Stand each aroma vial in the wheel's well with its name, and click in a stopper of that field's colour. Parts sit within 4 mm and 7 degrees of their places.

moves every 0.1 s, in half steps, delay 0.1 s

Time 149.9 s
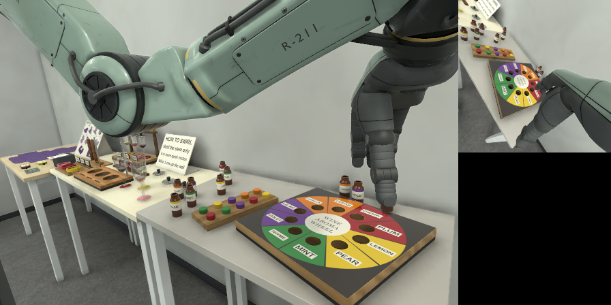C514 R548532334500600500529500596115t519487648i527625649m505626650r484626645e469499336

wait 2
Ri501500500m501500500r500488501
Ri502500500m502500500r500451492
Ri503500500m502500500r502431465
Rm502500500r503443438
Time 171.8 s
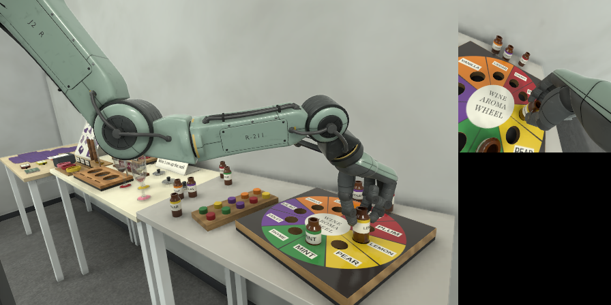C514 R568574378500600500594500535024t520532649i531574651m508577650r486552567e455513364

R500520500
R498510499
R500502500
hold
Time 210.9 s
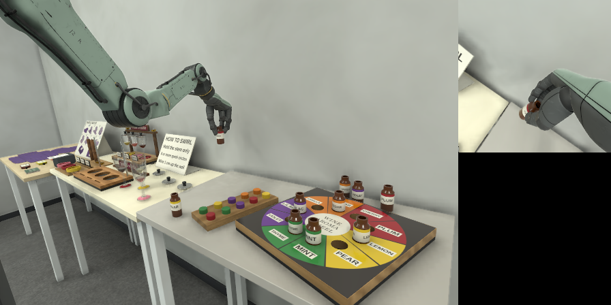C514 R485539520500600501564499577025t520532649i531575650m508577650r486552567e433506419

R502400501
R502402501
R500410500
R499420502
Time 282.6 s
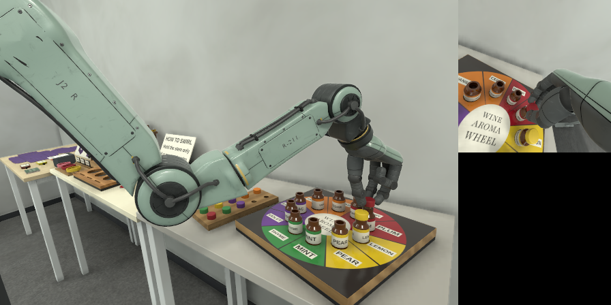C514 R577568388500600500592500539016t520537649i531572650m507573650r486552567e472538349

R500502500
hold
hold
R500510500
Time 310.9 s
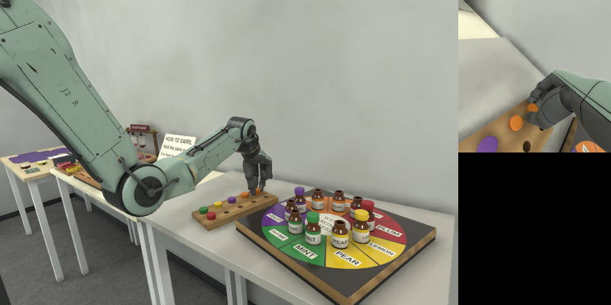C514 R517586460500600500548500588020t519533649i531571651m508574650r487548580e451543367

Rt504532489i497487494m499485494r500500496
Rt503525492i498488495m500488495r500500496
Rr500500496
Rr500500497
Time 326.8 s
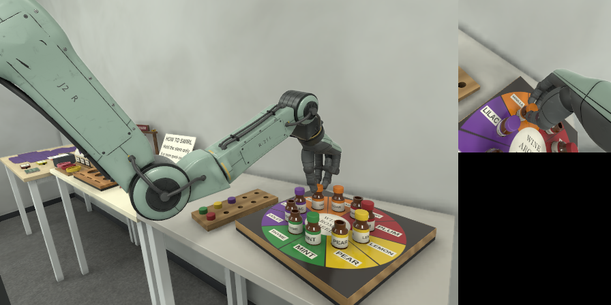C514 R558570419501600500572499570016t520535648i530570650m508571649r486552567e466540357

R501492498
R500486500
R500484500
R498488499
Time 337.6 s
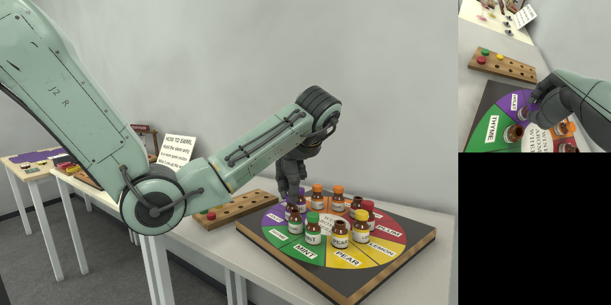C514 R535570404500600500490500599016t519537648i530570650m507574649r487552567e466542349

R500488500t503523493i498489496m500489496
R503494500
hold
R500498500
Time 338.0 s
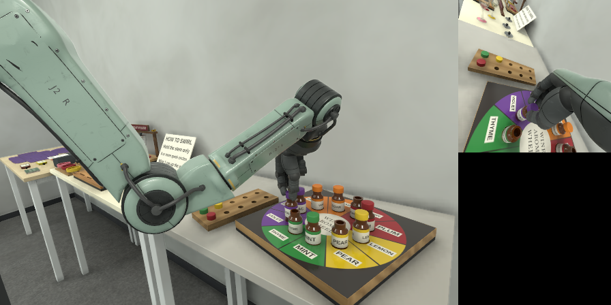C514 R534567404500600500490500599016t519536648i530570650m508574650r487552567e466541349

Rt504527490i498487495m499487494
Rt504530488i498485494m499485493
Rt504533487i497484494m499484493
R500502500t503525492i498488496m500488495
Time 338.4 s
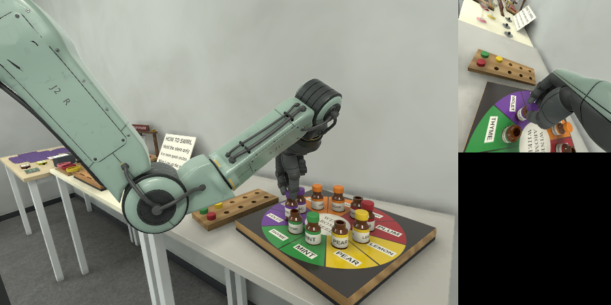C514 R534567404500600500490500599016t519537648i531570650m507574649r487552567e467541349

R500510500t501508498i499496499m500496499
R500518500t500499500i500500499m501500500
R500516500i500501500m500501500
R500510500t500500499
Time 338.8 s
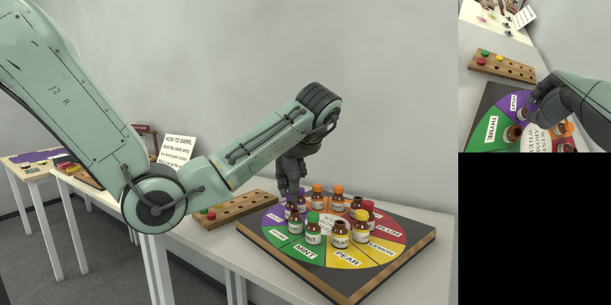C514 R535569404500600500490500600019t519535649i531571650m508575650r487552567e466541349

Rt500500499i500501500m500501500
Rt500498500i499503500m500503500
Rt500494501i500510500m500507500r500498504
R500500500t501490501i500516500m500511500r500498506
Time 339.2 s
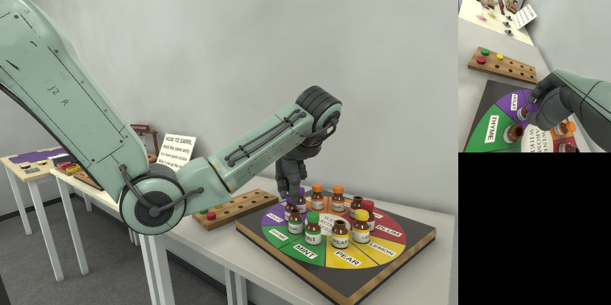C514 R535570404500600500490500599022t519534648i531573650m507577650r487552567e466541349

R500488500t501489500i500514500m501511500r500499506
R496476502t500494500r500499507
R477472514499504502500t500498500r500499506
R453478530499510502500r500498505
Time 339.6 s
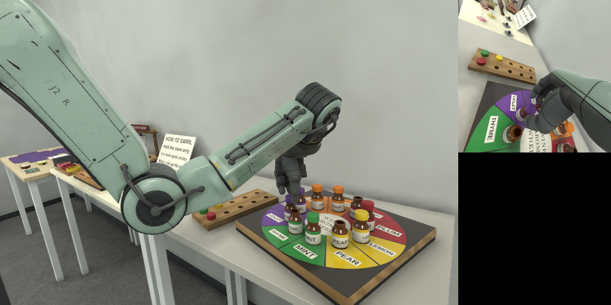C514 R534568404500600500490500599047t519523649i531589650m508589650r487550574e466541349

R431496543500514500500
R419514551500516500500
R416522554502516501500
R416522554503516500500
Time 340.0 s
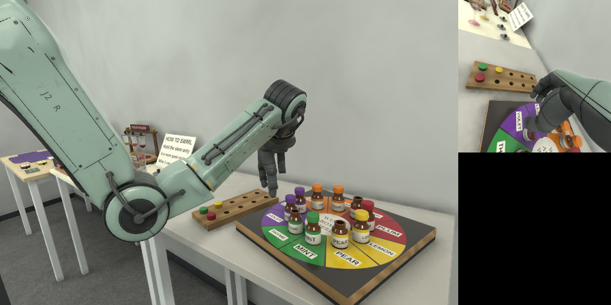C514 R520566413500600499500501600048t519523649i531590650m508590650r487548579e455545350

R414522553500516500500
R414522553500516500500
R416522554502516501500
R416524554502516501500
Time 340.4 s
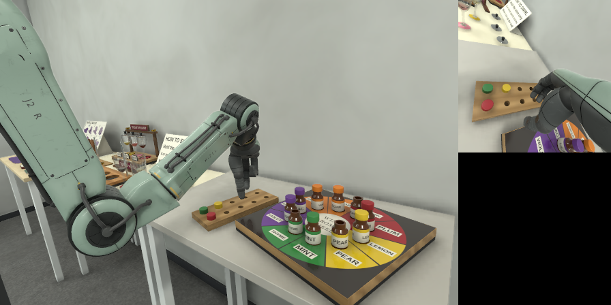C514 R502571425500600499513501599048t519523649i531590650m508590650r487548579e440549348

R424528548503514500500
R438532538503512500500
R465528522
R488522508502502501500
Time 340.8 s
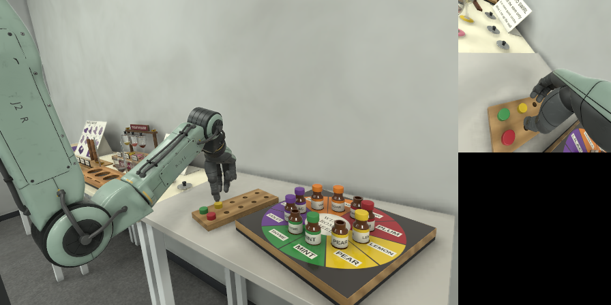C514 R485577436500600500524500597048t519523649i531590650m508590650r487548579e431551344

R499516502
R500510500
hold
hold
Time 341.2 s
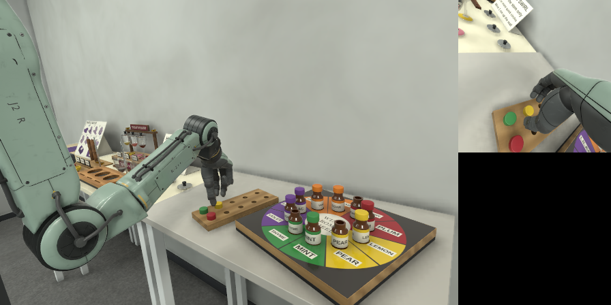C514 R483581437500600500525500597048t519523649i531590650m508590650r487548579e430551343

R500500500
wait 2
R500510500t500504500i500496500m500496500
R502520501t500505500i500495500m500495500
R503526500t500505500i500495500m500495500
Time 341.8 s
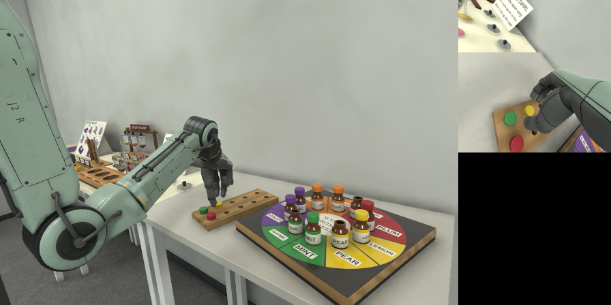C514 R483582437500600500525500597046t519524649i531589650m508589650r487548579e430551342

R503524500t500504500i500495500m500495500
Rt500504500i500495500m500495500
Rt500504500i500495500m500495500
R500502500t500504500i500495500m500495500
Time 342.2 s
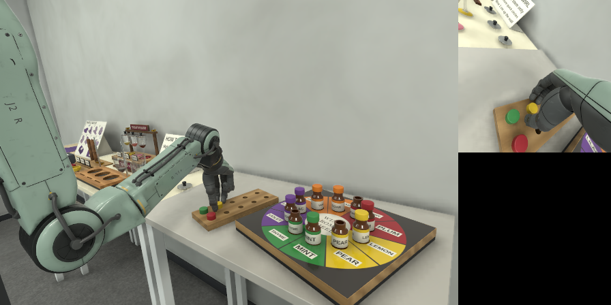C514 R484586437499600500524500597033t520529649i531582650m508582650r487548579e429551342

Rt500505500i500495500m500495500
Rt500505500i500495500m500495500
Rt500506500i500495500m500495500
Rt500506500i500495500m500500499
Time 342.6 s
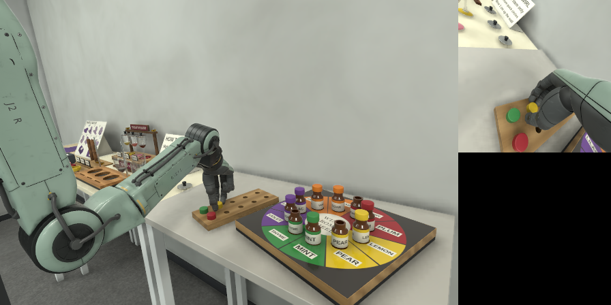C514 R484586437499600500524500597023t520533649i531575650m508576650r487548579e429551342

Rt500507500i500499500m500501500
Rt500509498i499496499m500495499
Rt502521493i498490496m499488496r500501497
Rt503532487i497483494m499483493r500500496
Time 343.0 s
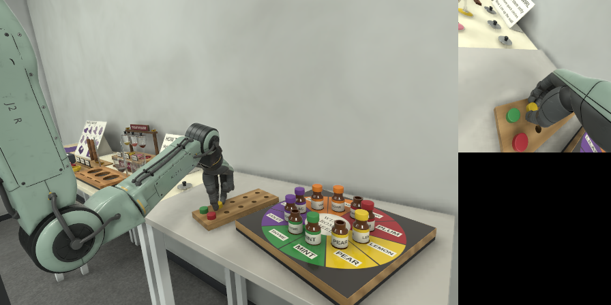C514 R484586437499600500524500597020t520536650i531574651m508576650r487548579e429551342

Rt504535486i497482493m499483492
Rt504535486i497481493m499482492r500500497
Rr500500497
R499500502r500500497
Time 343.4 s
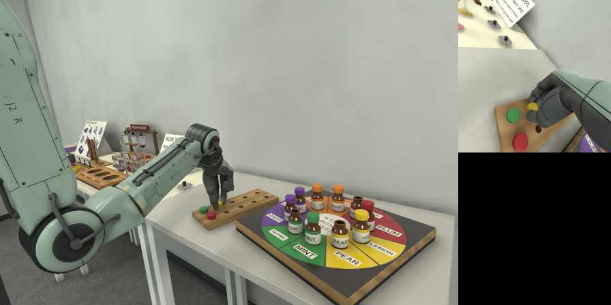C514 R484586437499600500524500597016t520538649i530572650m508574650r487548575e429551342

R500490500r500501497
R501476498r500501497
R507452495500502500500
R513434488r500501497
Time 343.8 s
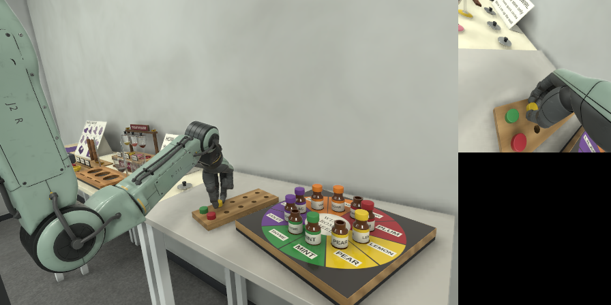C514 R484584437500600500525500597016t520537649i530572650m508574650r487549571e429551342

R533436471500504500500
R555450452500506500500
R568466440500506500500r500502499
R573480434497508500500
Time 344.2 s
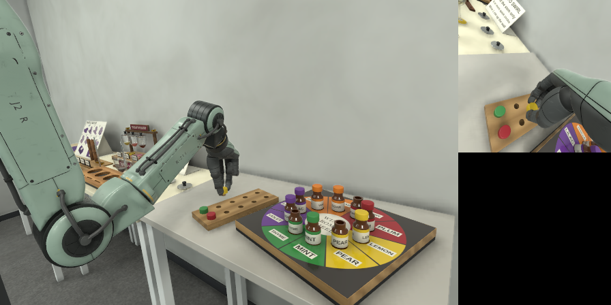C514 R491571431500600501528499596016t520537649i530572650m508574650r487550568e433550344

R573484434497508500500
R575484435498508499500
R575486435498508499500
R573486434499508502500
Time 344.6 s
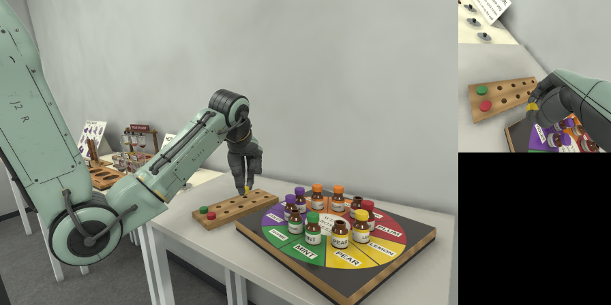C514 R507567416500600501533499594016t520537649i530572650m508574650r487552567e438550344

R573484434500508500500
R573486434498508499500
R575486435498508499500
R575486435498508499500
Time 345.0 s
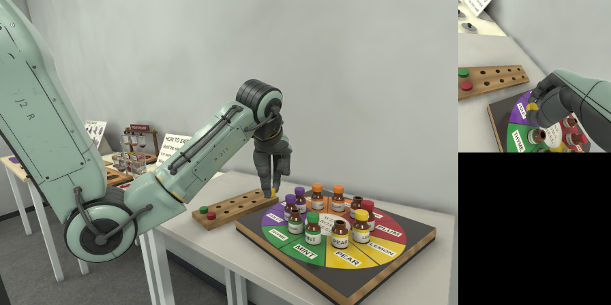C514 R523563401500600501539499592016t520537649i530572650m508574650r487552567e447548344

R573484434497508500500
R573484434497508500500
R573484437498508499500
R571490437498508499500
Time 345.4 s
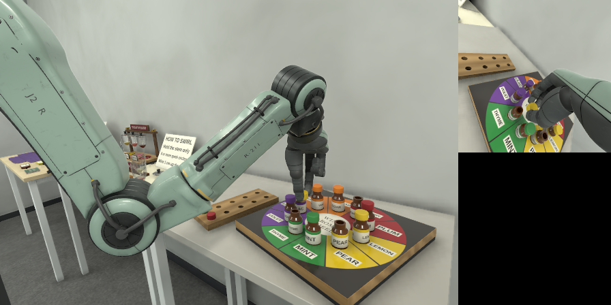C514 R540560387499600500544500590016t520537649i530572650m508574650r487552567e458545342

R560510446498508499500
R545530460
R524532478498504499500
R507522495
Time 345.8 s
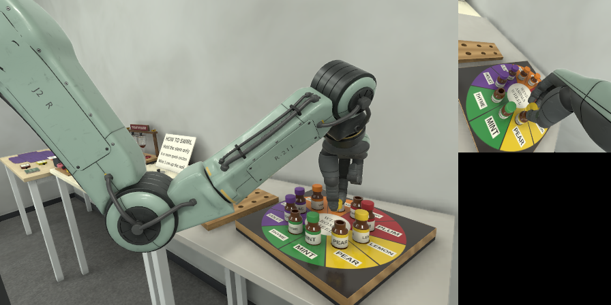C514 R553562375499600500549500587016t520537649i530572650m508573650r487552567e466542339

R499514502
R497508500
R498504499
Rt503534486m499482491
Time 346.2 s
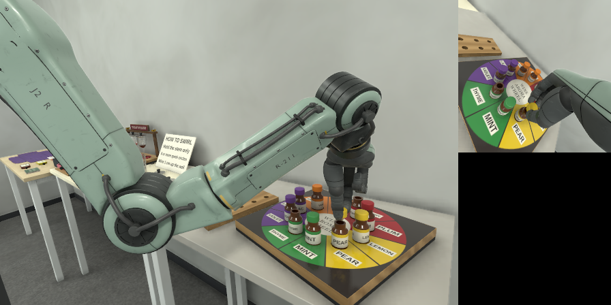C514 R554566374500600500550500587016t520537649i530572650m508573650r487552567e465542339

hold
hold
R500508500
R501514498
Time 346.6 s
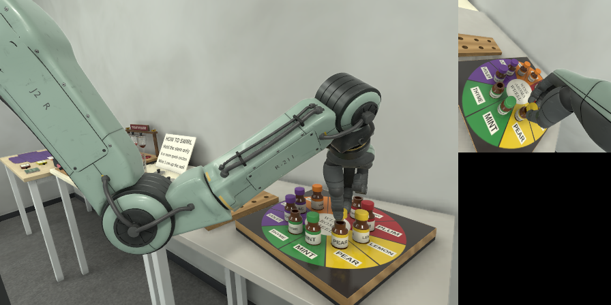C514 R554566374500600500550500587016t520537649i530572650m508574650r487552567e465543339

R501518498
R500516500
hold
hold
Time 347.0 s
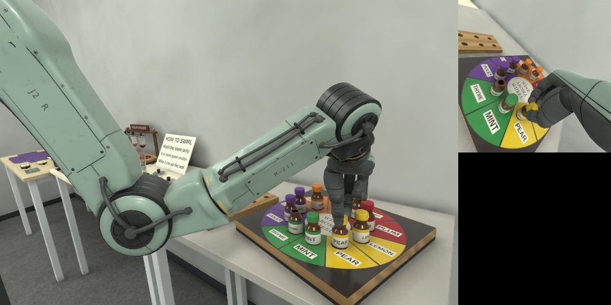C514 R554570374500600500550500587016t520538649i530572650m508574650r487552567e464543339

hold
R500510500
R500518500
R500524500
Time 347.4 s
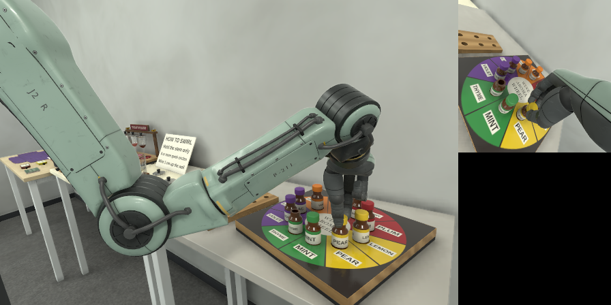C514 R554570374500600500550500587016t520537649i530572650m508573650r487552567e464543339

R500530500
R498530499
hold
hold
R500516500
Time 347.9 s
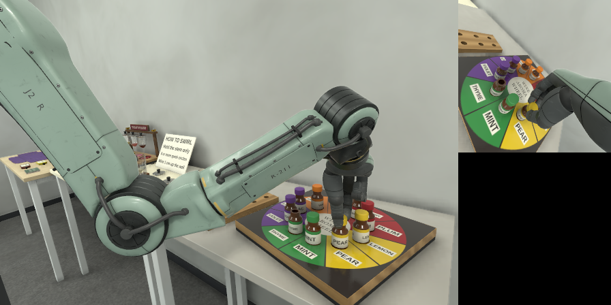C514 R554570374501600500550499587016t520537648i530571650m508573649r487552567e463543339

R501502498
R501494498
R500486500
R498482499
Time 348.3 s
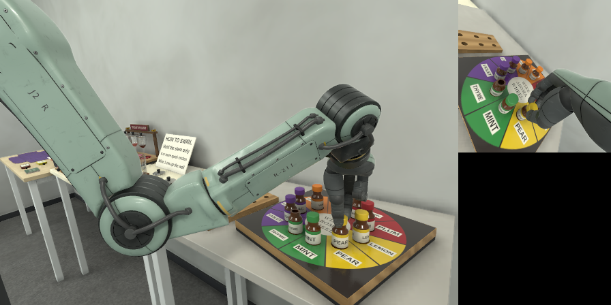C514 R555570374500600500550501587016t520537649i530572650m508573649r487552567e464543339

R498486499
R500494500
hold
hold
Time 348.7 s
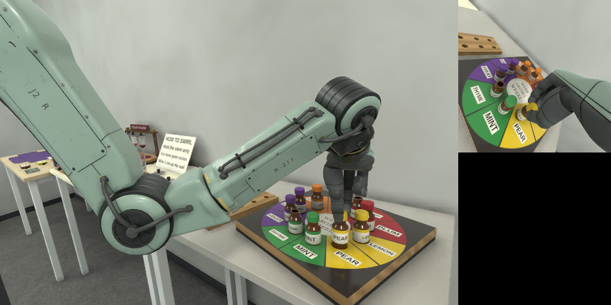C514 R554567374500600500550500587016t520537649i530572650m508573649r487552567e465543339

hold
hold
hold
R500508500t502522493i499489496m499489496
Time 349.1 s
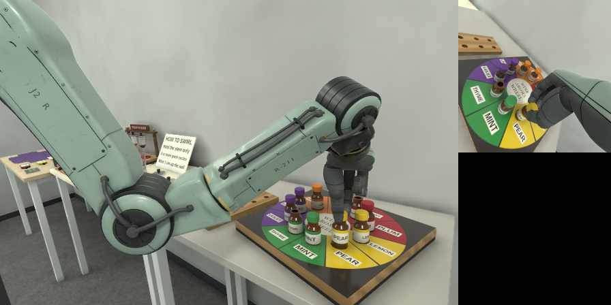C514 R554567374500600500550500587016t520537649i530572650m508573649r487552567e465543339

R500516500t500504499i500498499m500498499
R500516500t500499500i500501500m500501500
R500510500i499501500
Rt500500499i499501500
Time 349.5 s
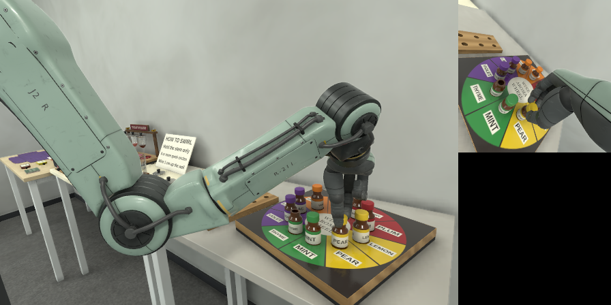C514 R554570374500600500550500587019t519535649i531573650m508574650r487552567e464543339

Rm500501500
Rt500497500i500504500m500504500
R500500500t500493500i500510500m500509500r500498505
R500490500t500490501i500513500m500512500r500499506
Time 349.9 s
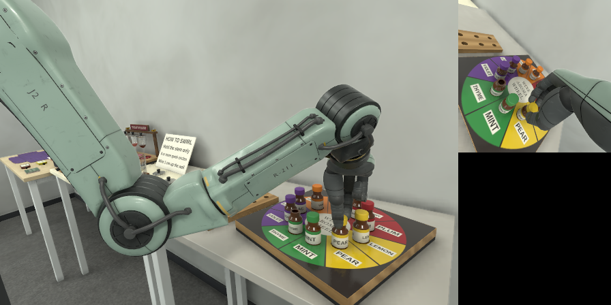C514 R554570374500600500550500587025t519533648i530576650m508577650r487552568e464543339

R497476500t500491500i500512500m500511500r500499506
R485458508500502500500m500506500r500499506
R470450519500504500500t500498500i500502500r500498505
R447472534500508500500r500498504
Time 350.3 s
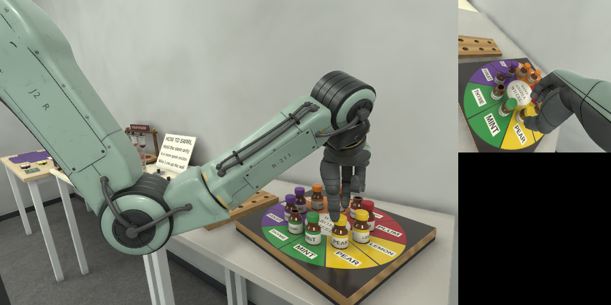C514 R551562376500600500551500586048t519523649i530590650m508590650r487549577e463543339

R425500546502512501500
R416514551502512501500
R416518551500512500500r500500501
R416520551500514500500
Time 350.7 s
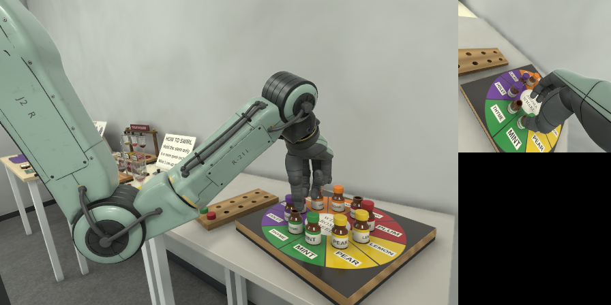C514 R536563385500600500558500582047t519523649i530589650m508590650r487548579e452547341

R417520550502514501500
R417520550502512501500
R417520550500512500500
R417520550500512500500
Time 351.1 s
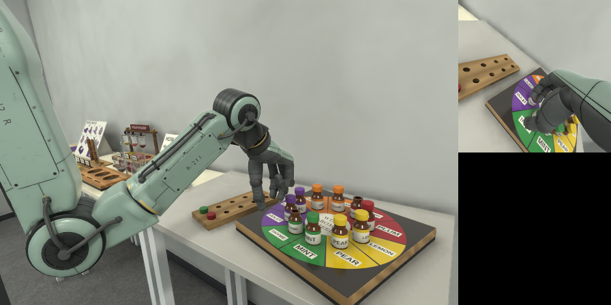C514 R518567396500600500566500575047t519523649i530589650m508590650r487548580e434551340

R419518551502512501500
R420518550502512501500
R421518548502512501500
R422518547502512501500
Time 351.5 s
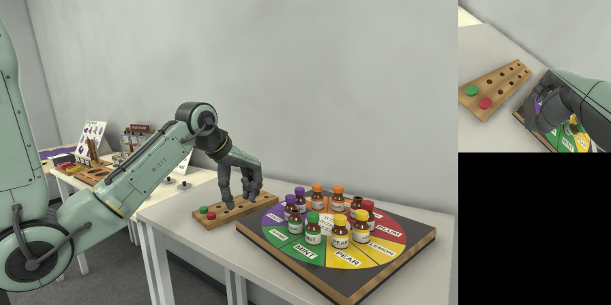C514 R500571407500600500573500568047t519523649i530589650m508590650r487548580e422551334

R424518548502512501500
R431522543502510501500
R439528537500508500500
R458528524500506500500
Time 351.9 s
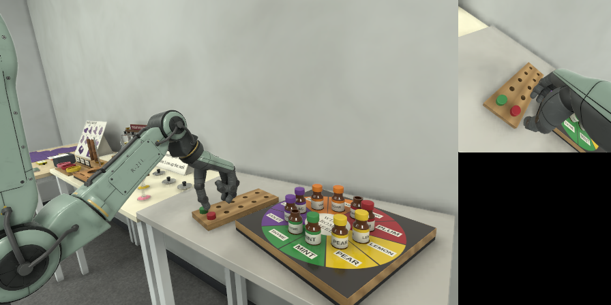C514 R483576417501600500579500561047t519523649i530589650m508590650r487548580e419551328

R482524511
R497516503
R500510500
R500504500502500501500
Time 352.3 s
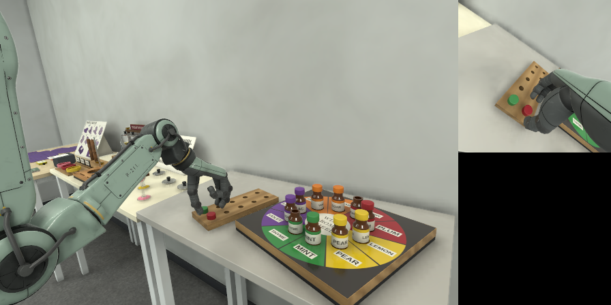C514 R480581420501600500580500560047t519523649i530589650m508590650r487548580e419551326

R500502500
hold
hold
R500510500t500501500i500499500m500499500
R499520502t500505500i500496500m500496500
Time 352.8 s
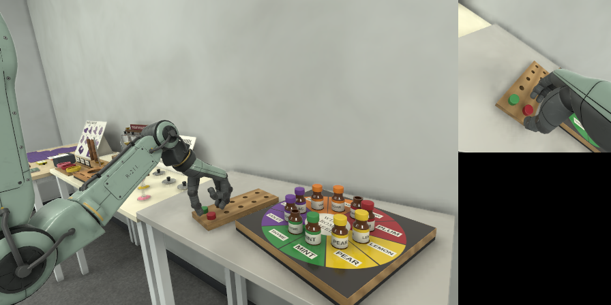C514 R479581420500600500580500560047t519523649i530589650m508590650r487548580e419551326

R500524503t500506500i500495500m500495500
R500522503t500505500i500495500m500495500
R500514500t500504500i500495500m500495500
Rt500504500i500495500m500495500
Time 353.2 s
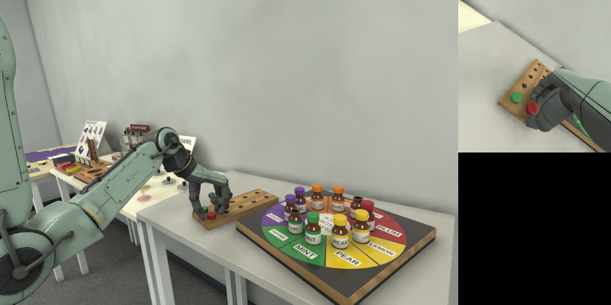C514 R479586420500600500580500560036t519529649i530583650m508584650r487548580e418550325

Rt500504500i500495500m500495500
Rt500505500i500495500m500495500
Rt500505500i500495500m500495500
Rt500505500i500495500m500495500
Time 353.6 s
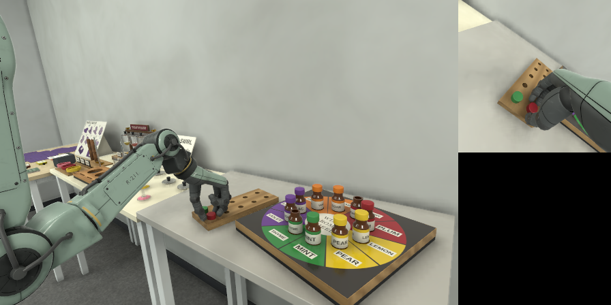C514 R479586420500600500580500560025t520533649i530577650m508577650r487548580e418550325

Rt500506500i500494500m500495500
Rt500502500i500494500m500499500
Rt500509498i500497499m500497499
Rt502522493i499492497m500491496r500501497
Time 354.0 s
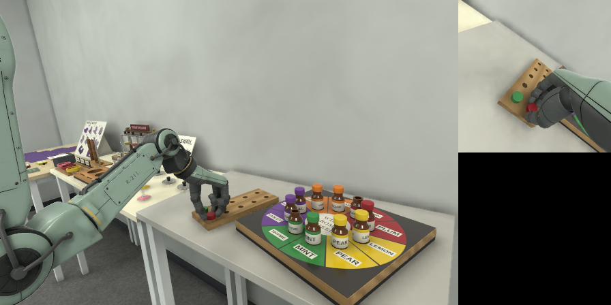C514 R479586420500600500580500560020t520534650i531572651m508574650r487548580e418550325

Rt504534487i498486494m499485493r500500496
Rt504536485i497483493m499483492
Rt504535486i497482493m499482492r500500497
Rt503528490i497486495m500485494r500500497
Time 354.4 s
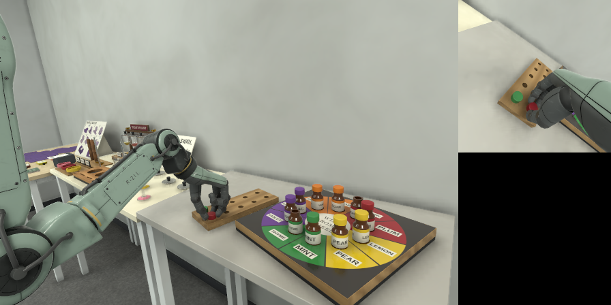C514 R479586420500600500580500560016t520538649i531572650m508574650r487548576e418550325

R500500500t502525492i497488496m500486495r500500497
R500488500m499486494r500501497
R500472500r500501497
R506444500
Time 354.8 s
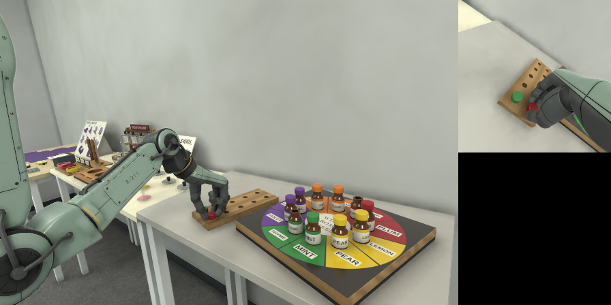C514 R479585420500600500580500560016t520537649i531572650m508574650r487549572e418550325

R515422497m500487494r500501497
R539416494500502500500t503527490i498486495m500486494
R562424490499504502500t503531488i498484494m500484493r500501498
R584446486499504502500t503534487m499482492r500502499
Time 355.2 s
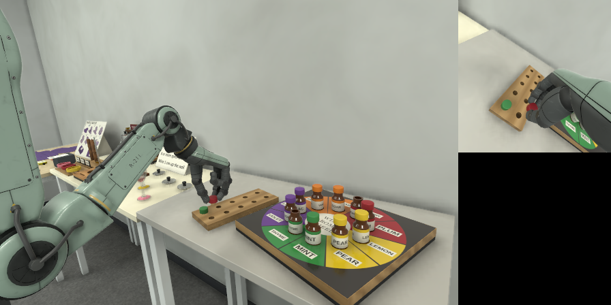C514 R483570419500600501580499559016t520537649i530571650m508574650r487550569e421551331

R599470483498504499500t502535486m499480490
R605484480498506499500t502534486
R605482480500506500500
R605484480500506500500
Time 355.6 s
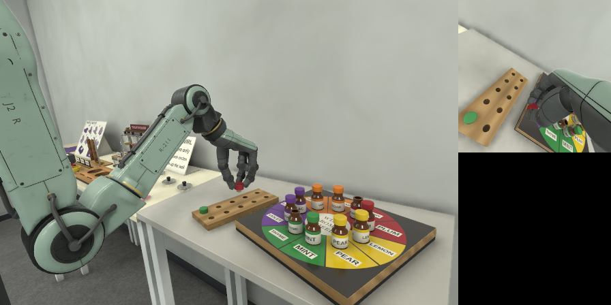C514 R504562415499600500582500557013t521539649i531568649m507575651r487552568e431551343

R605490480500506497500
R604492481500506497500
R604492481t501532486m500478489
R606492481500506497500
